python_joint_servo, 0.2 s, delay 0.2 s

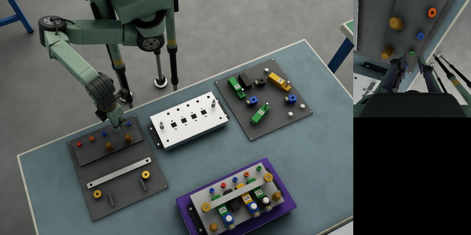R joints 107 105 -70 120 -66 99 -97, 505 -259 64, -1 0 -100, -91 -42 1, 28. Torso joints 573. Base. Camera 1079 -246 1149, -41 17 -90, 41 91 -2
arm.servo_j([1.859, 1.838, -1.224, 2.098, -1.157, 1.728, -1.686])
arm.gripper.move(0.028)
torso.move(0.573)
base.move(0.000, 0.000, 0.000)

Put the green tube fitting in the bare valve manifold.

arm.servo_j([1.869, 1.848, -1.249, 2.113, -1.167, 1.695, -1.691])
